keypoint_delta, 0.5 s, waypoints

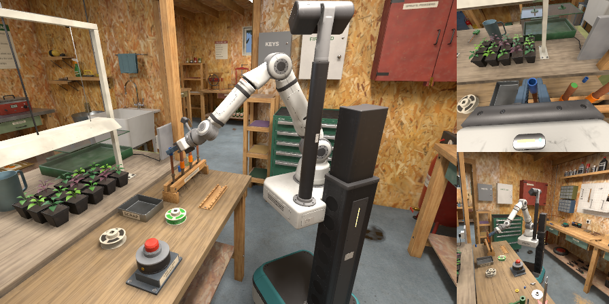R -268 374 1012, -81 50 30, 34 0 94, 17. Base. Camera 1401, 0 35 94, 100 1 0

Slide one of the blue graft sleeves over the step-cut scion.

R500550500506501516495501485
